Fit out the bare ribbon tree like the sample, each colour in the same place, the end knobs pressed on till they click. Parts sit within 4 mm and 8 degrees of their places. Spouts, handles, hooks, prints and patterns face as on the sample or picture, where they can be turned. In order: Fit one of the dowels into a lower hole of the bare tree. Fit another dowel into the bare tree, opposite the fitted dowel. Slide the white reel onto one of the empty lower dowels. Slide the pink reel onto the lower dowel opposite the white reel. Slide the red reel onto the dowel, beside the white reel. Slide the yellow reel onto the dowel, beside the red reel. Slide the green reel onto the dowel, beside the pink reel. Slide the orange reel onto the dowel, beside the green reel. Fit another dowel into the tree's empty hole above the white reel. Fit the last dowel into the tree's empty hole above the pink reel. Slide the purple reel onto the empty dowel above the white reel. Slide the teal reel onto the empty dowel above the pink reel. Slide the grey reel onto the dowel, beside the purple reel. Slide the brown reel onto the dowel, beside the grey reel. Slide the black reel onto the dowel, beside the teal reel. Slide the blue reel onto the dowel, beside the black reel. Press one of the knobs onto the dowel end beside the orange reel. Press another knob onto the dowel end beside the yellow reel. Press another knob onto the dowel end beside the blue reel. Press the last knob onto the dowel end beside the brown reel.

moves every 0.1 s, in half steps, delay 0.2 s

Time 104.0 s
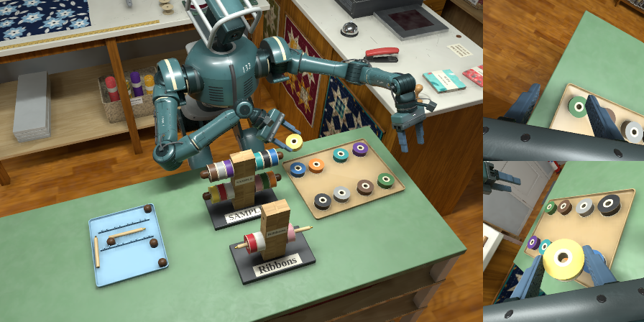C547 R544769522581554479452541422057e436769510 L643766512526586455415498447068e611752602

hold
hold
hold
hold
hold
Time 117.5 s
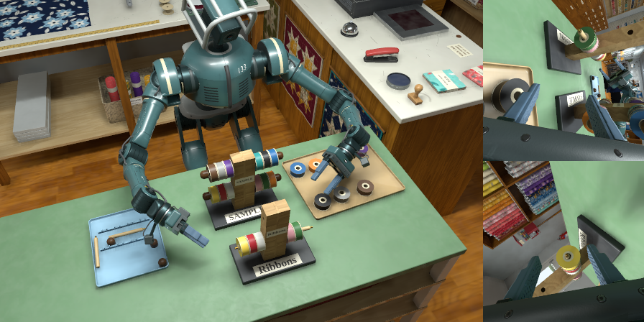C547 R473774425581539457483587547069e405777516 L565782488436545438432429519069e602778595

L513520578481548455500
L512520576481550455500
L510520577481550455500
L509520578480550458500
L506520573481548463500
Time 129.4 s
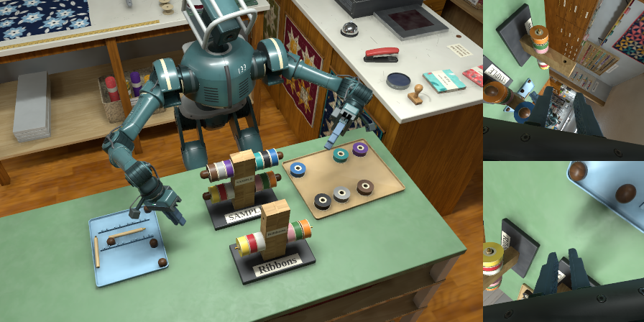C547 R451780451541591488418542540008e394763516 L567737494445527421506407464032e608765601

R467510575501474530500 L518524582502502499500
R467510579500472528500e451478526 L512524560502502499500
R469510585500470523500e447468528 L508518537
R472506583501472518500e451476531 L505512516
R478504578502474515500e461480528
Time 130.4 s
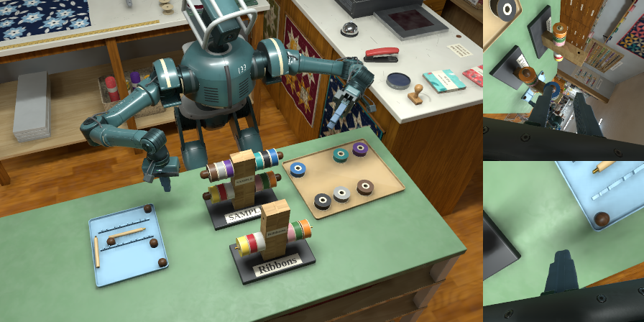C547 R437784486507600497400507500000e375756527 L572742516444528422505407463032e611763624

R502500499
hold
B500499501
B500496501
R500500500 B499492502
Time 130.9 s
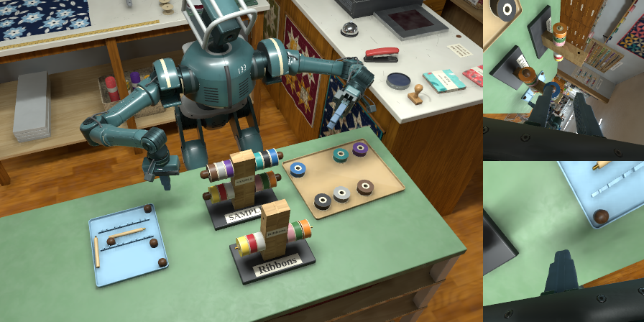C547 R437784487506600498400506500000e376756527 L572742516444528422505407463032e611763624

B499488503
B498484504
B498481504
B498479505
B498476506
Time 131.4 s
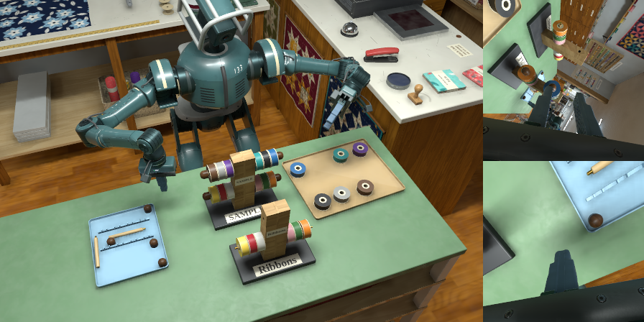C547 R434784485506600498400506499000e372756525 L569742515445528422505407463032e606763624

B498473507
B497470507
B497469508
B497467508
B497465509
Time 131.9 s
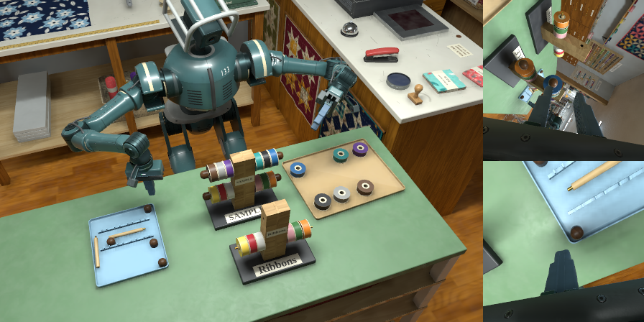C547 R422784480506600498400506496000e358756518 L556742514447528420506407463032e590763623

B497463509
B496462509
B496461509
B497461510
B497460510
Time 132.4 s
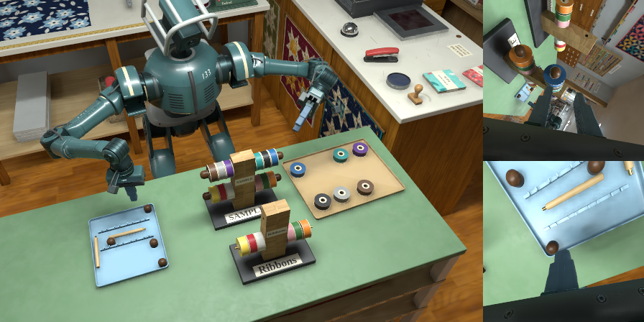C547 R408784474507600498400506493000e342756509 L541742512449528419507407463032e570763622

B496460510
B496460510
B497461510
B497463509
L500500500 B497464508
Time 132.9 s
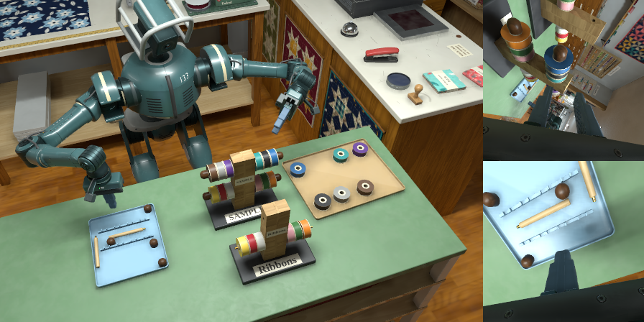C547 R394784467507600498401506490000e329756501 L525742510452528417508407464032e553763621

B497465508
B497467508
B497469508
B497472507
B497474507
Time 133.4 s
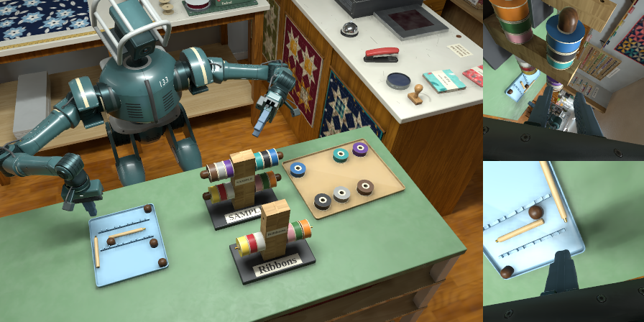C547 R379784459507600498401506486000e311756490 L508742506455528415510407464032e531763618

B498477506
B498479505
B499483504
B499486503
B499489503
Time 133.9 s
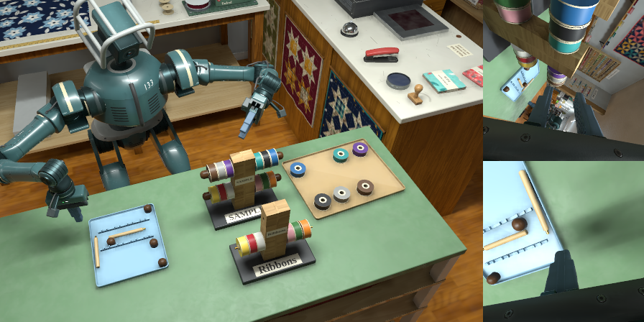C547 R370784454507600499402506484000e302756483 L498742504457528414510407464032e519763617

B499493502
B499496501
hold
hold
hold
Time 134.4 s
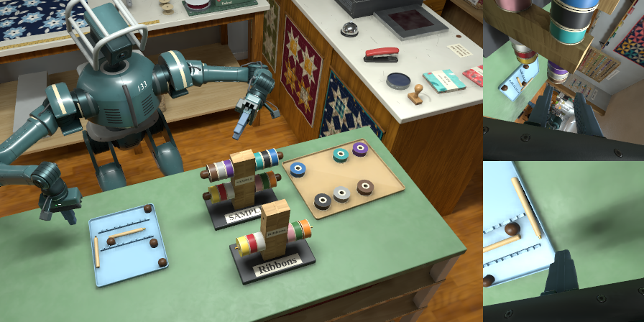C547 R367784452507600499402506483000e299756482 L495742503458528414511407464032e516763616

R509498508503498501500 L491500501499504494500
R521498516503494501500 L479500503498508485500
R540504521506490503500e531492482 L463500503497514474500
R553514523510486506500e540488477 L447500505495520464500
R552530514509488508500e546488476 L436502505494526457500e504502463
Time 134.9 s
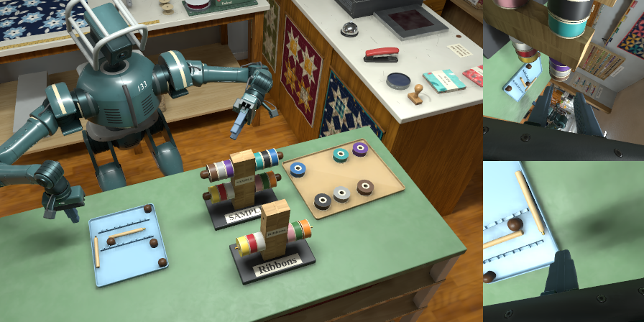C547 R371784455506600502402506479000e303755480 L491742504456531416499406466032e516763614

R543540503508490509500e548498479 L431502505493530453500
R528538496505494509500e536504486 L431498505493530456500
R514530492503498505500e523506491 L439500506493528460500
R505514493 L456500505493520472500
R501504497500502500500 L472500504497514483500
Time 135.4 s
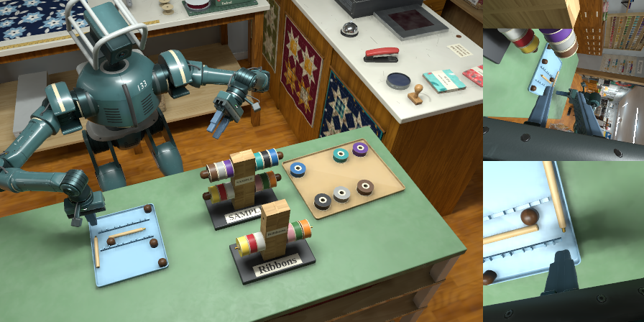C547 R381793456498600508404500472000e313754475 L473742505451545426454414478032e517762603

L488498503
L496500500499502498500
hold
hold
hold
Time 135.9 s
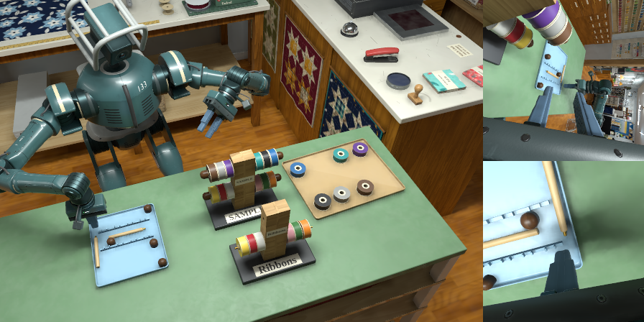C547 R381793455498600508404500473000e313755475 L470742505450548428446418482032e517762600

hold
hold
L499500498
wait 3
R500504500
R499512498
R497520499500498500500
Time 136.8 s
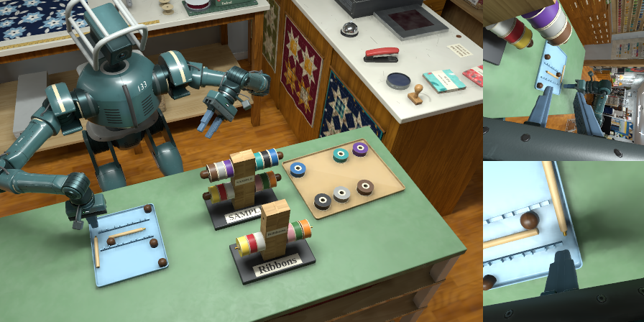C547 R381794455498600508404500473000e313755475 L470742505450548428446417482032e517762600

R497524499
R497524499
R499524498
R500520500
R500516500
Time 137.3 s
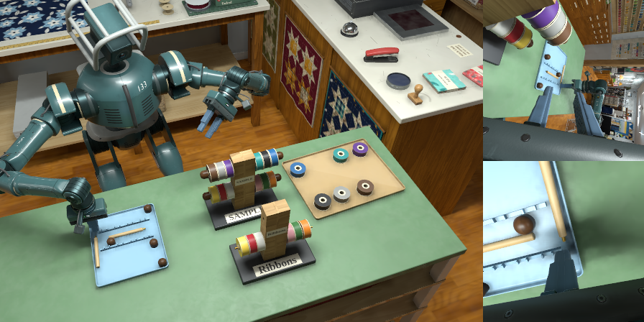C547 R380800455498600508404500472000e312757475 L470742505450548428446417482032e517762600

R500512500
R500508500
hold
R500508500501500502500
hold
hold
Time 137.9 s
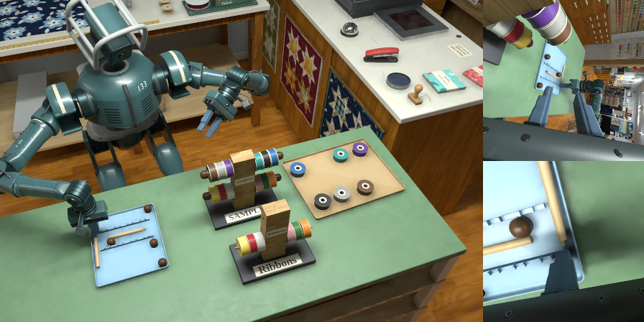C547 R381801455498600508404500472000e312758476 L470742505450548428446417482032e517762600

R500506500
R500504500
R501500495
R503498489
R505496481
R508496477
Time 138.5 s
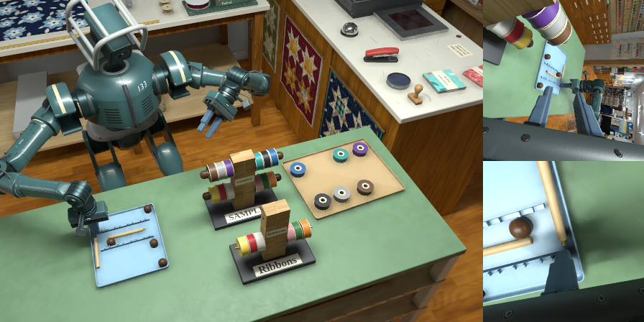C547 R381801454497600508404500472000e313758475 L470742505450548428446417482032e517762600

R508498474
R508500474
R506496478
R504492484
R502488487
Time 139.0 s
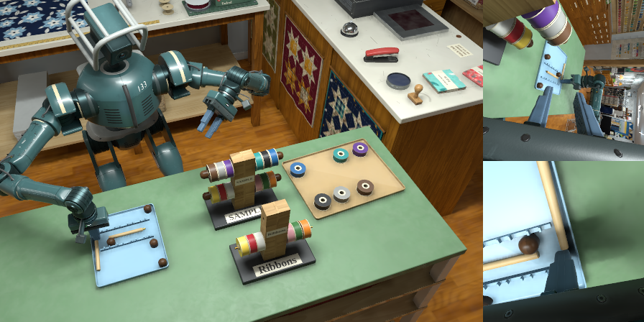C547 R383801448497600509404500472000e316757474 L470742505450548428446417482032e517762600

R501486486
R501486474
R503492461
R502496452
R502498452
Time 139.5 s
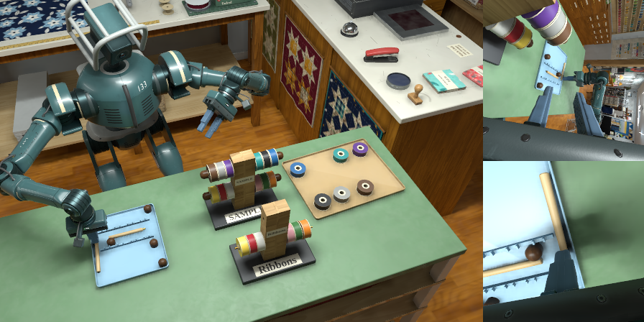C547 R383798443497600509404500472000e319756473 L470742505450548428446417482032e517762600

R502498464
R501500478
R500500488
hold
hold
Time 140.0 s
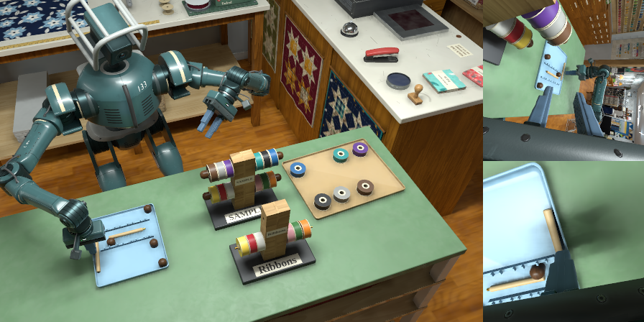C547 R384797434497600509404500472000e325755472 L470742505450548428446417482032e517762600

hold
R501504502
R503510501
R503516501
R503518501
R501514502
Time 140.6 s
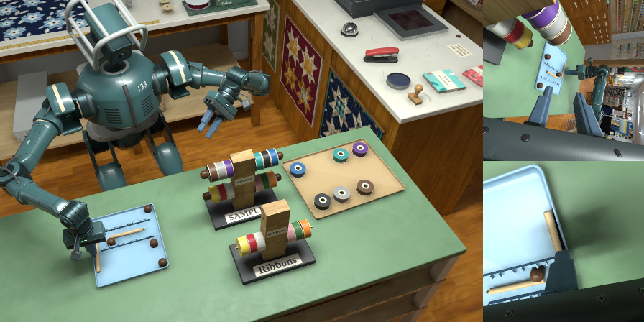C547 R384799433498600508404500472000e325755472 L470742505450548428446417482032e517762600

R500508500
hold
hold
hold
hold
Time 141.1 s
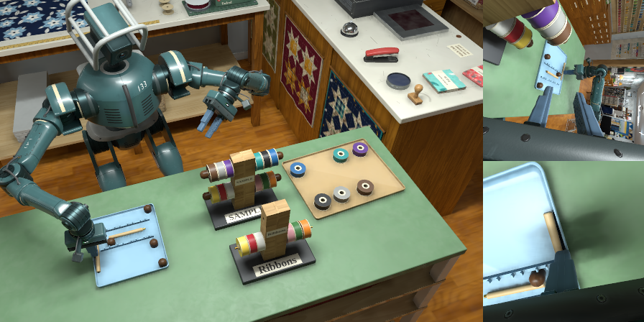C547 R384800433498600508404500472000e325756472 L470742505450548428446417482032e517762600

hold
R503504501
R505502501
R509502504
R514502504
R517502506
R517502506
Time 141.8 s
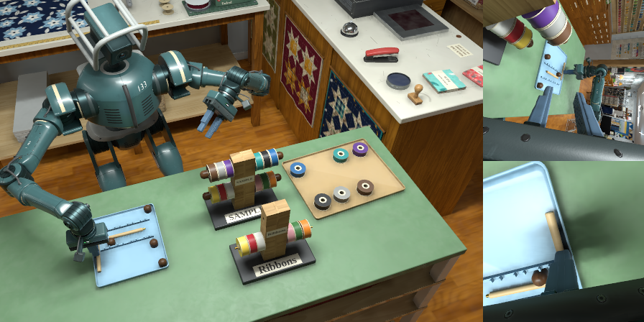C547 R386800434498600508404500472000e327756472 L470742505450548428446417482032e517762600

R515502505
R514502504
R511502503
R508502502
hold
